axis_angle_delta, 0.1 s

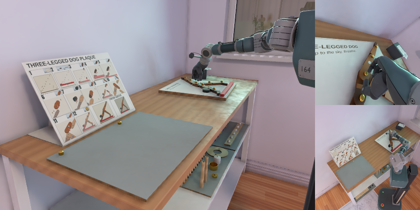R 70 -851 50, 1 5 -100, 4 -100 -5, 11, tips 17 28 106, 17 65 107, 6 43 71, -10 41 61, -22 40 55. Base. Camera 702 527 368, -24 -92 -31, -97 26 0

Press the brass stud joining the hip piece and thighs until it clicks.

position: 0.0 2.3 0.4; rotation: 1.00 0.05 0.08 6.2; thumb: 0.0 0.0 0.0; index: 0.0 0.0 0.0; middle: 0.0 0.0 0.3; ring: 0.0 0.0 0.1; little: 0.0 0.0 0.2
